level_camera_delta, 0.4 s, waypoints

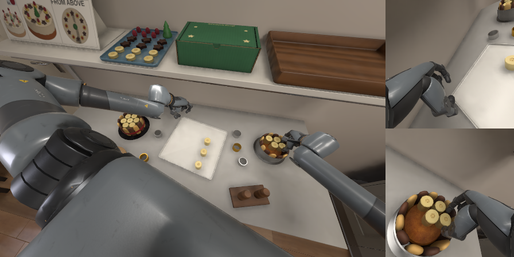R 463 583 292, 0 100 -2, 50 2 87, 21, tips 17 20 124, 26 73 125, 6 44 75, -13 40 66. L -56 552 469, 0 100 -1, -71 0 -70, 19, tips 17 -22 108, 26 -71 109, 6 -44 75, -13 -40 67. Base. Head 30 56. Camera 659, 0 83 56, 100 0 0

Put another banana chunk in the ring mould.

R478471503500494500501t500501500i500499499m500500499r500500500 L500500500500500500501t500500500i500500500m500500499r500500499 B500500500
